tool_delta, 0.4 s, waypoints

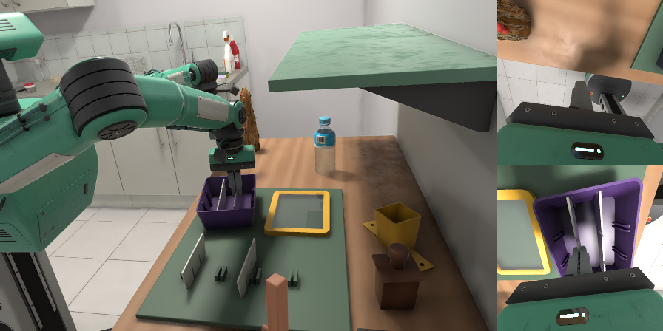R -74 444 835, 0 100 0, -100 0 3, 2. L -157 388 1144, 1 100 -1, -20 -1 -98, 0. Base. Camera 514, -4 41 91, 100 10 0

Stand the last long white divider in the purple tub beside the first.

R500500515500500500498 L500500500 B500500500
